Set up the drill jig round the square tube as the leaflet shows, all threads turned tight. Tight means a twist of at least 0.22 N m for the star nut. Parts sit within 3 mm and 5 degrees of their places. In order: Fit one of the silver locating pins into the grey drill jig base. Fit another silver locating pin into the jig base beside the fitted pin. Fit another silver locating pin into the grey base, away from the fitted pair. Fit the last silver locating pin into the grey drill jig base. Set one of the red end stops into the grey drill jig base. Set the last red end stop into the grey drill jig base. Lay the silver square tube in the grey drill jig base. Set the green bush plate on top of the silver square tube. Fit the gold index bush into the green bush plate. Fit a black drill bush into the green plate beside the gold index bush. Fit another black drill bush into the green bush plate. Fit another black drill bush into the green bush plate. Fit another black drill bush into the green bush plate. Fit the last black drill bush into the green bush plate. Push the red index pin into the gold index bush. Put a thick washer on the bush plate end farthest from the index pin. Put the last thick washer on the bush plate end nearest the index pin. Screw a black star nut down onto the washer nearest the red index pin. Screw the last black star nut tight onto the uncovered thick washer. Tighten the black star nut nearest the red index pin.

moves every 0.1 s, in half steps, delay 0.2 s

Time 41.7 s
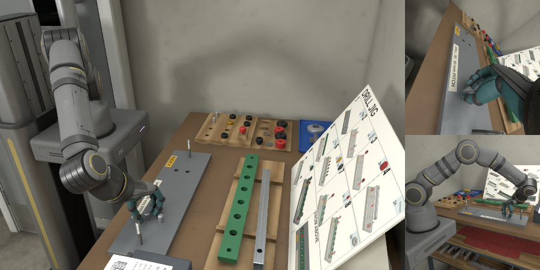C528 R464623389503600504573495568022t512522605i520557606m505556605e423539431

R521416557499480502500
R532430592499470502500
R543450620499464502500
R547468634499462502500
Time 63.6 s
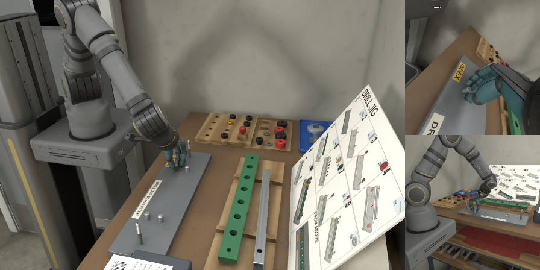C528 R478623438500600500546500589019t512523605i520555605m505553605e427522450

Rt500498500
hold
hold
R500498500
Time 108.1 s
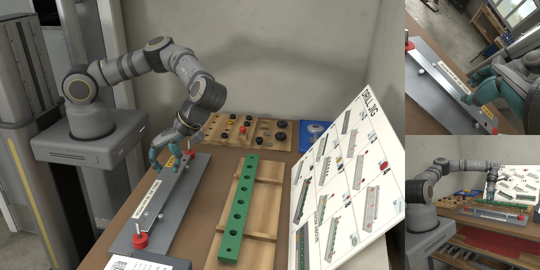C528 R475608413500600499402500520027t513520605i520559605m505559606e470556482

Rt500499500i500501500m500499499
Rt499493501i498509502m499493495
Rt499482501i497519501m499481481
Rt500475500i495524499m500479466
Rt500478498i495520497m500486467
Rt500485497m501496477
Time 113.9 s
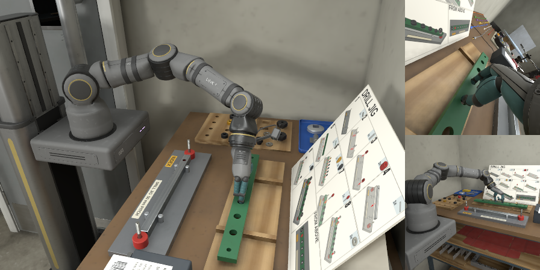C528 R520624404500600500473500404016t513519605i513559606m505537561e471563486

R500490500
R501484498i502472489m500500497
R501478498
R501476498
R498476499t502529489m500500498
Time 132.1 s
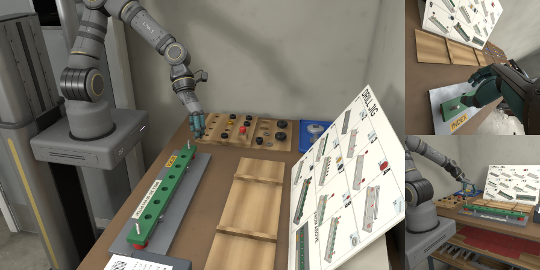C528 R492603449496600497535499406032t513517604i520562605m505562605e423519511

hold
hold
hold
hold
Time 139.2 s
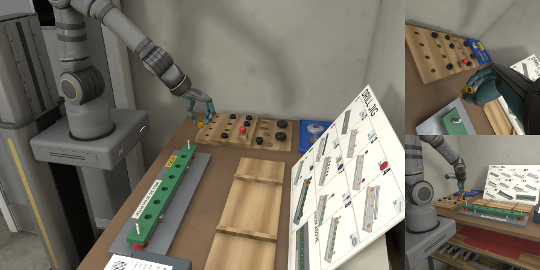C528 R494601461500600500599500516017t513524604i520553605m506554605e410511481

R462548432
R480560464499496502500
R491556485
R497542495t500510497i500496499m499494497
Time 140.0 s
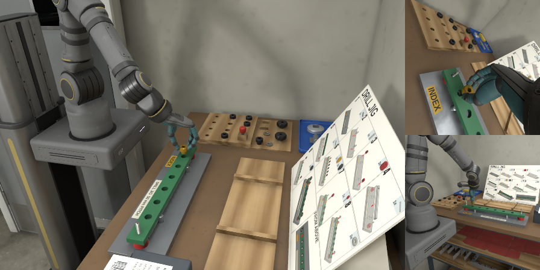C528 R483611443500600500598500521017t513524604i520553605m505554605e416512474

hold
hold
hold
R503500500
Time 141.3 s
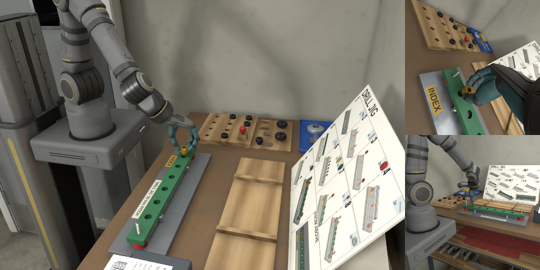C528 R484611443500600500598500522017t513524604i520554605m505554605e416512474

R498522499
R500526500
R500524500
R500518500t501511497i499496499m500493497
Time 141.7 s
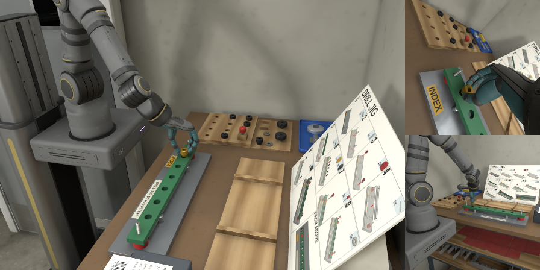C528 R483613443502600500598498521017t513524604i520554605m505554605e417512473

Rt501514497i499496499
Rt501516496i499495499m499493498
hold
Rt500517495
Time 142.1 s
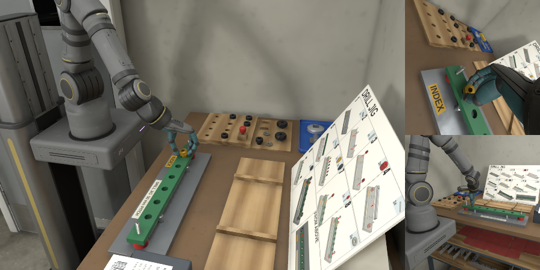C528 R483615443503600499598497521017t514523604i520553604m505552604e418513472

hold
hold
R501496498
R501484498
R501476498
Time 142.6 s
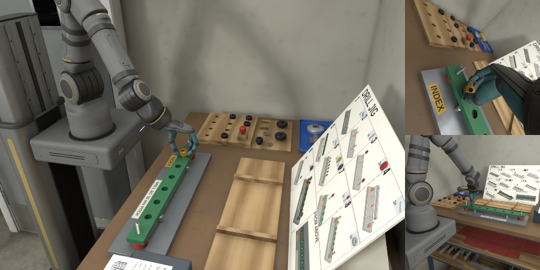C528 R483615443503600499598497522017t514524604i520553605m504553604e419513472

R501474498t499513496
R501480498t499510497i500496499m501494498
R501488498
hold
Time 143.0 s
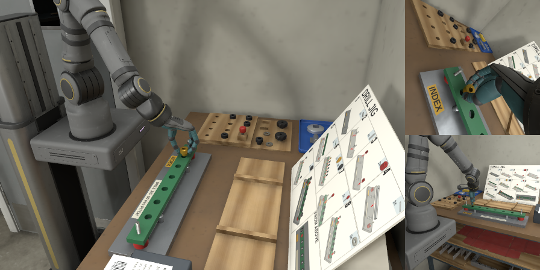C528 R483613443502600500598498521016t513525604i520553605m504554605e417512474

Ri499497499
hold
hold
R500500500498500503500
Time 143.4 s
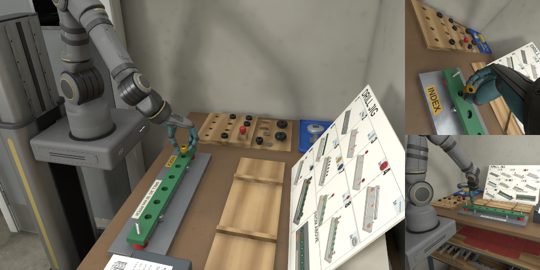C528 R483611443502600500598498521017t513524604i520553605m506554606e416512474

R500502500497500508500
R500502503495500509500
R500504503495500509500
R499514502
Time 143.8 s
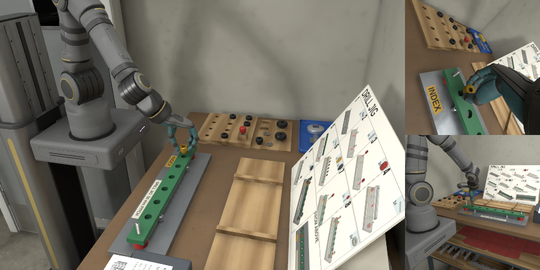C528 R483611443501600499598499522017t513524604i520553605m506554606e416512474

R500522500
R500528500
R501526498499500502500
hold
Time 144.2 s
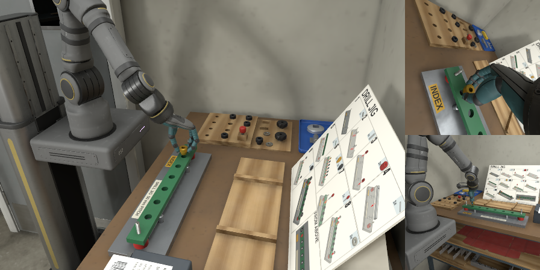C528 R483613443497600497598503521017t513524604i520553605m506554606e417512474

hold
Rt501510497m499493497
R500502500
hold
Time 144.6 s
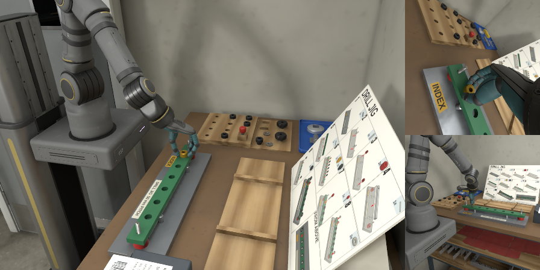C528 R483616443497600496598504521017t513524604i520553605m506554606e419512473

Rt501511497
Rt501509498m500495498
Rt500503500i500499500m500498500
Rt500499500i500501500m500501500
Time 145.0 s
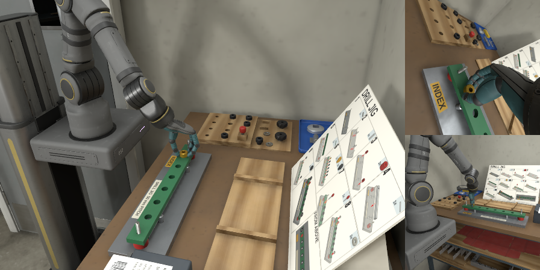C528 R483616443497600496598504521017t513524604i520553605m505554605e419512473

Rt500499500i500502500m500502500
Rt500499500i500503500m500503500
Rt500498499i500503500m500503500
Rt500495499i500507500m500508500
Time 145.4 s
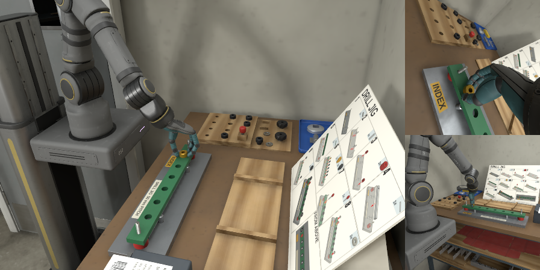C528 R483616443497600496598504521020t513522605i520554605m505555605e419512473

Rt500495500i500509501m500508500
Ri500509501m501508500
Ri500508501
R501500498m501501500
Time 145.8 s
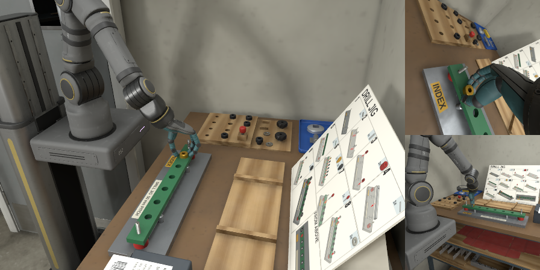C528 R483616443497600496598504521029t513518604i520558604m505561605e419512473

R503484500500498500500i501506501m500498500
R505466504500496500500
R520446523500488500500i501500500
R538438548501480498500i500496500
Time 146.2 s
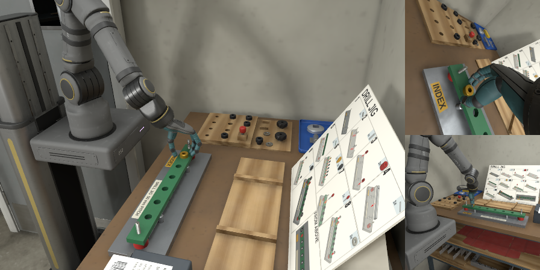C528 R483616443497600496598504522036t513516604i520565605m506564605e418512473

R559444577503472500500
R576458598504468498500
R584474610504464498500
R589486616504464498500t499500500
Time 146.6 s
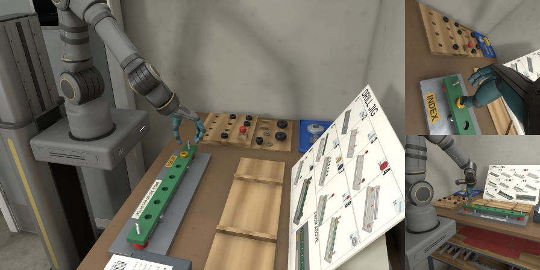C528 R488607449498600496595503530034t513516604i520563606m505563605e415512476

R591496617504464498500
R591506617504464498500
R584522610504464498500
R574538597504466498500
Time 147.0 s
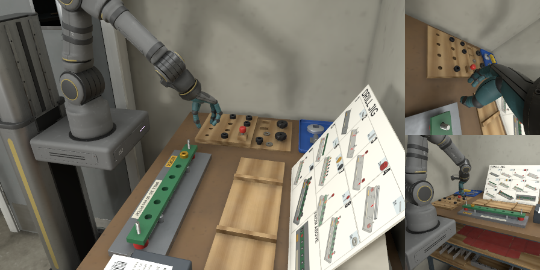C528 R501604467499600498588502548034t513516604i520563606m505563605e420512476

R551556568504472498500
R529566538502478497500
R512560514
R505546504
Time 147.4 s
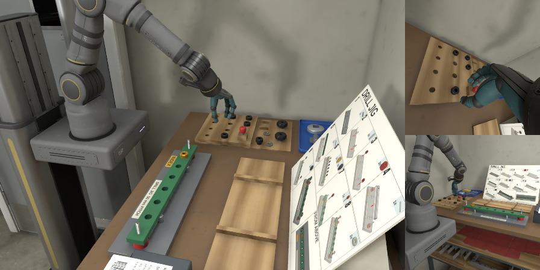C528 R513609482499600499577501563034t512516604i520563606m505563605e432516474

R501528498
hold
hold
hold
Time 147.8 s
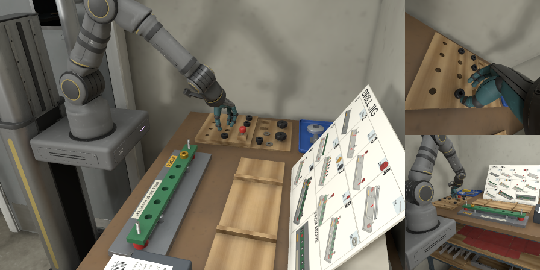C528 R515617484500600500574500568034t512516604i520563606m505563605e438520472

hold
R500510500
R501520498
R501528498
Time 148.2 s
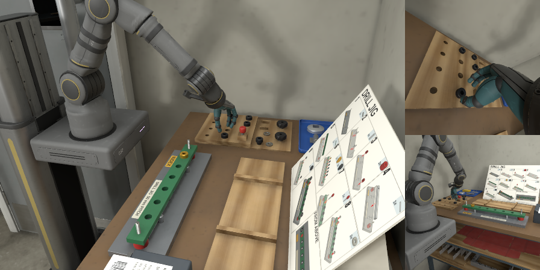C528 R515618484500600500574500568034t512516604i520563606m505563605e438520472

R501530498
R500526500
R500520500
R500512500
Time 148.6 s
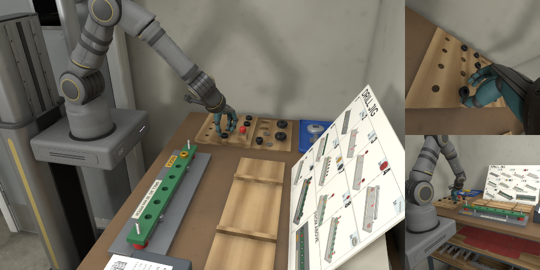C528 R515622484500600500574500568034t512516604i520563606m505563605e440521470

hold
hold
hold
Rt500503500i500496500m500498500
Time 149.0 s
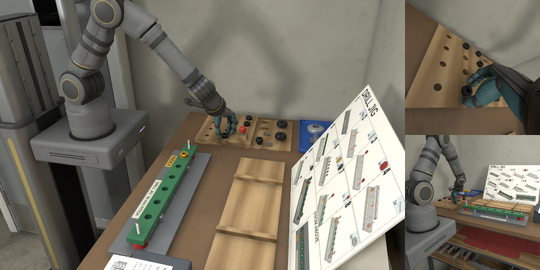C528 R515624484500600500574500568034t512516604i520563606m505563605e442522469

Rt500505500i500494500m500496500
Ri500494500m500496500
Rt500504500i500494499m500496500
Rt500504500i500494499m500496500
Rt500504500i500494500m500496500
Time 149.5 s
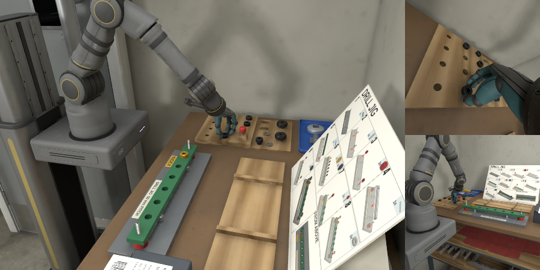C528 R515624484500600500574500568025t512520604i520557606m505559605e442522469

Rt500499500i500501500m500496500
Rm500496500
Rm500496501
Rm500495500
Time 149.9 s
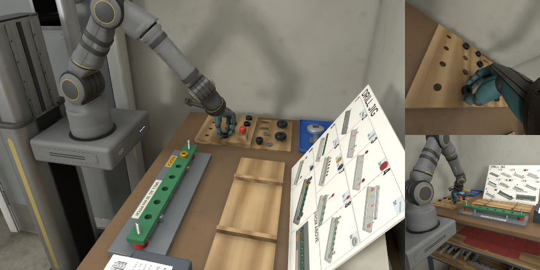C528 R515624484500600500574500568021t512521605i521554606m505554605e442522469

Rt501505499i499498500m500499499
Rt501510498i499496499m500499498
R500496497
R500480497m500497498
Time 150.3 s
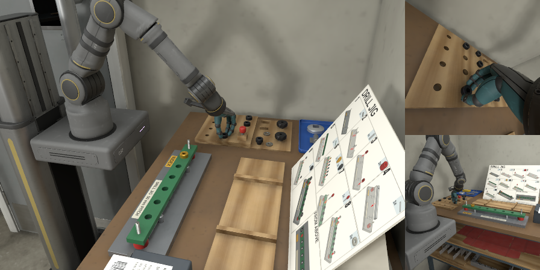C528 R515624484500600500574500568019t513521604i520554605m505552605e442522469

R498462496t500509498i500496499m500496498
R486440479500506500500t500510498i499495499m500495499
R471426456502510501500
R451424426502516501500i499494498m499494498
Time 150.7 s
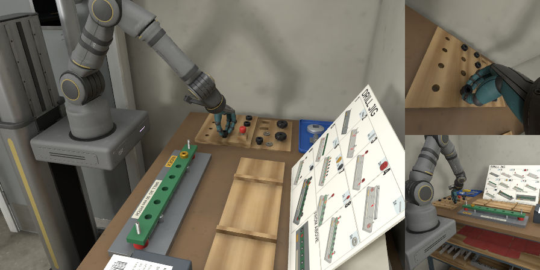C528 R515621484500600500574500567017t513523604i520554605m506552604e441521470

R437430402502518501500t501510497
R427442386500520500500t501512496i499493498
R420452378500520500500t501514496m500494497
R418460374499520502500t501516495i499492498m500493497
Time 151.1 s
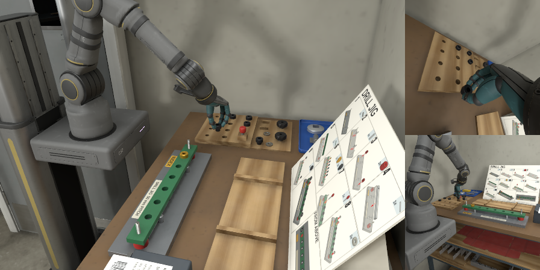C528 R507609473500600500579499561017t513523604i520553605m505552605e430516472

R417464373499520502500
R418468372500520503500
R418474372500520500500t501515496
R420488376500520500500
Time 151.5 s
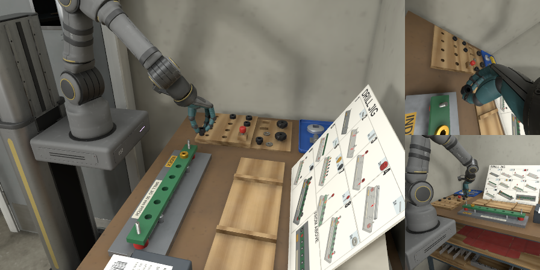C528 R495603453500600500585500552016t512524604i520553605m505552605e421513473

R426508388500520500500t501513497i499493498m500495498
R448536421499516502500t501511497i499494498
R470556454500512503500t501510497i499495498m500496499
R488558480499508502500
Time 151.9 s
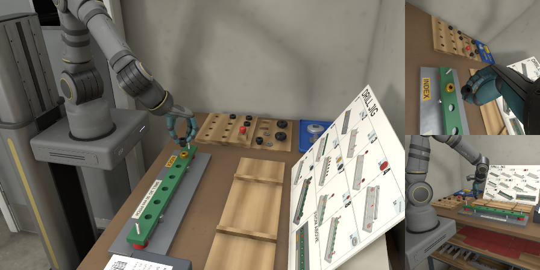C528 R483602435501600500590499543017t512523604i520553605m505552605e418513471

R495548493
R498530499
hold
hold
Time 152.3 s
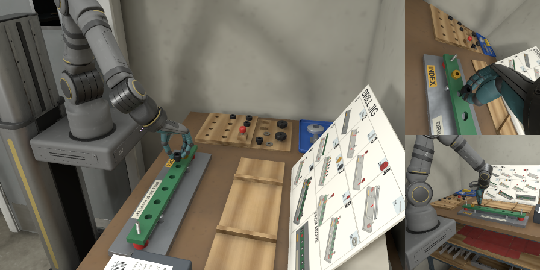C528 R480610431500600500592500539017t512523604i520554605m505552605e420514467

hold
hold
R502502497501500498500
R504506498501500496500
R502514497
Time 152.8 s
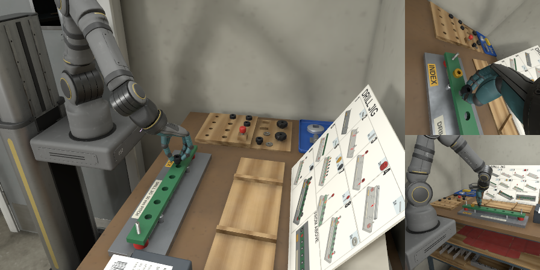C528 R480611431500600500592500538017t512524604i520554605m505552605e421514466

R501522498501500496500
R501524498
R501522498
R501516498
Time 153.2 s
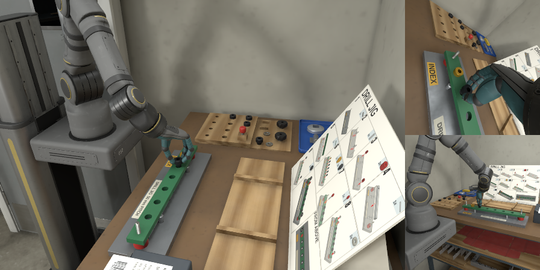C528 R480614431502600500592498538017t512523604i520554605m505552605e422515465

hold
hold
hold
Rt500508498i500496499m500497499
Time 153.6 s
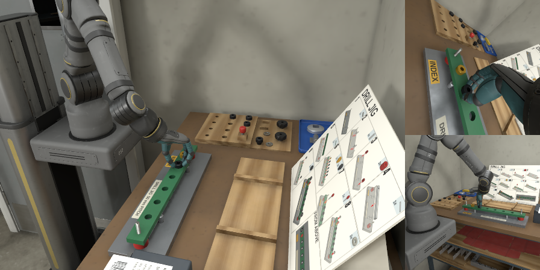C528 R480616430503600500592497538017t512523604i520554605m505552605e423516463

Rt500503500i500499500m500499500
Rt500499500i500501500m500501500
Rt500499500i500501500m500501500
Rt500498500i500502500m500502500
Rt500498500i500503500m500503500
Rt500494500i500506500m500507500
Rt500493500m500508500
Rt501493500
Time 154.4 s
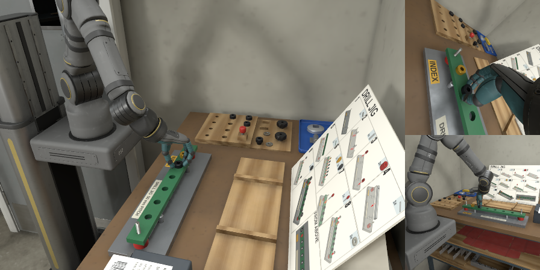C528 R480616430503600500592497538022t512521604i520556605m505554605e423516463

Rt501494500i500502500
R500498500
R502482501t500499500
R505464504500498500500t500502500
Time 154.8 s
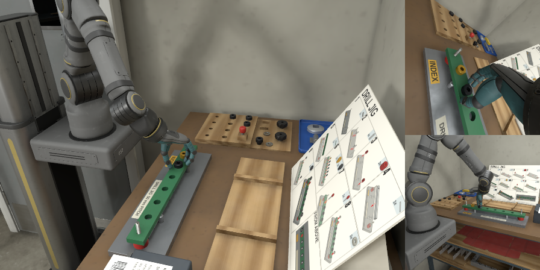C528 R480616430503600500592497538035t513514604i520561605m505562605e423516463

R525448517500494500500t500504500
R550444534499490502500
R579452555499486502500
R599468571499484502500
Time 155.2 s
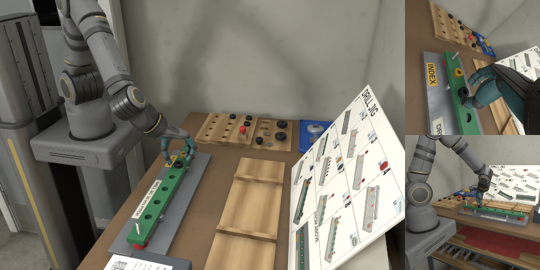C528 R481612431503600500592497539035t513514604i520562605m505562605e422515465

R612484581502482501500
R617496585502482501500
R618502586500482500500
R619504589500482500500
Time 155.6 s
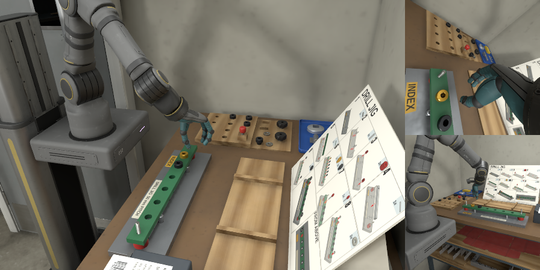C528 R495606441502600500589499546033t513516604i520562605m505562605e424515468

R619506589500482500500
R620508587500484500500
R620510587500484500500e581542510
R618512586500482500500
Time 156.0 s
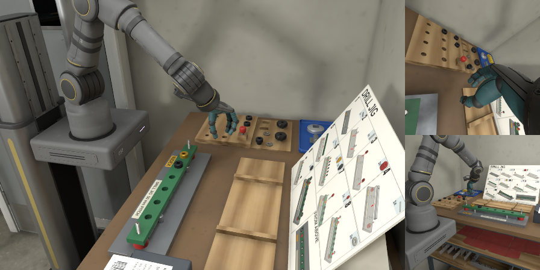C528 R513606454501600500583499555033t513516604i520562605m505562605e434518467

R612518584500482500500
R601524575500484500500
R576538555500488500500
R548548536500490500500
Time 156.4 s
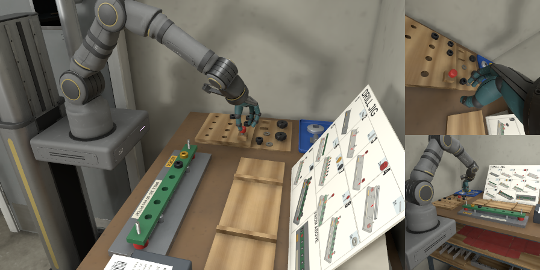C528 R532608468500600500578500563033t513516604i520562605m505562605e447526469

R525548517
R511540509
hold
R501512498
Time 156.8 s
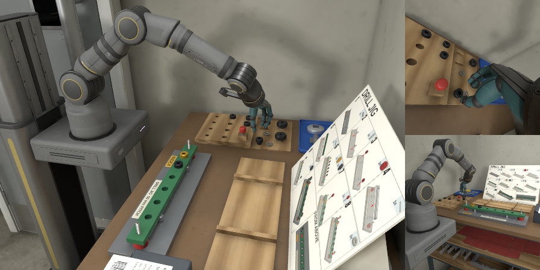C528 R542615475499600500574501567033t513516604i520562605m505562605e456534470

hold
hold
hold
hold
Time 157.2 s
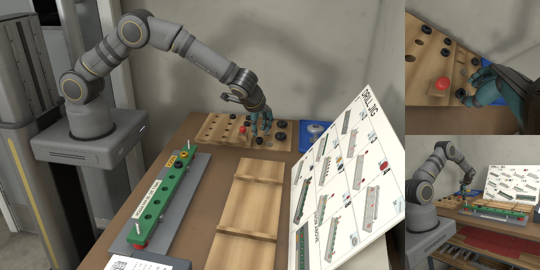C528 R542618475499600500574500568033t513516604i520562605m505562605e457536469

hold
hold
R498498499
hold
hold
R498500499
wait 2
R498510499
R500518500
R500528500
R500530500
